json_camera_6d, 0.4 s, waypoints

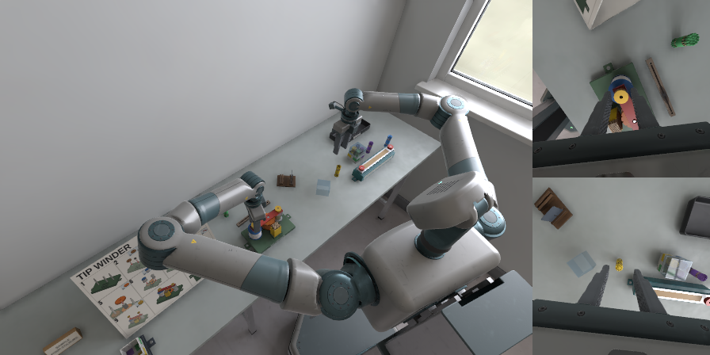R 337 -132 1275, 1 63 77, 78 -49 39, 48. L -46 186 1107, 1 63 78, -38 -71 59, 38. Base. Camera 1077, -1 -63 -77
{"right": {"position": [0.337, -0.132, 1.275], "rotation": [-0.627, -0.599, 0.497, 0.779, -0.488, 0.394], "gripper": 0.048}, "left": {"position": [-0.046, 0.186, 1.107], "rotation": [-0.924, 0.303, -0.235, -0.383, -0.714, 0.586], "gripper": 0.038}, "base": [0.000, 0.000, 0.000]}

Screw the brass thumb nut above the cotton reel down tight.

{"right": {"position": [0.337, -0.132, 1.275], "rotation": [-0.627, -0.599, 0.497, 0.779, -0.487, 0.395], "gripper": 0.048}, "left": {"position": [-0.046, 0.186, 1.107], "rotation": [-0.867, 0.391, -0.308, -0.498, -0.670, 0.551], "gripper": 0.000}, "base": [0.000, 0.000, 0.000]}
